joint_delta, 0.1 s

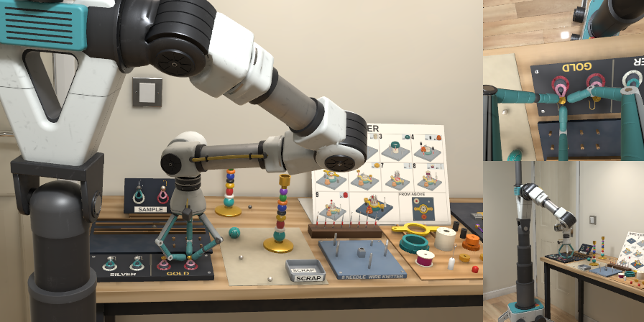R joints 41 52 -92 127 41 -81 11, 329 -177 0, -2 -5 -100, 34 94 -5, 17, tips 0 -15 166, 13 7 167, -13 7 167. Torso joints 521. Base. Camera -911 -409 720, 94 9 -33, 12 -99 7

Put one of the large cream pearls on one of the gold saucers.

R506506504514507491502501t500500501i501501501m500500500 B500500500
